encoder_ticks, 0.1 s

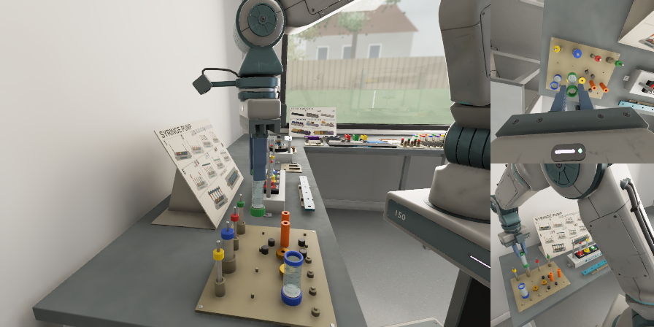R joints -17 27 -18 90 9 64 -1, 590 40 218, -1 0 -100, -4 -100 0, 21. Torso joints 491. Camera 679 421 338, -17 -95 -26, -98 18 -1
1853,2361,1846,3074,2149,2779,2041,21,491

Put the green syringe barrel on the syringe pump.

1911,2309,1864,3073,2125,2825,1870,0,491
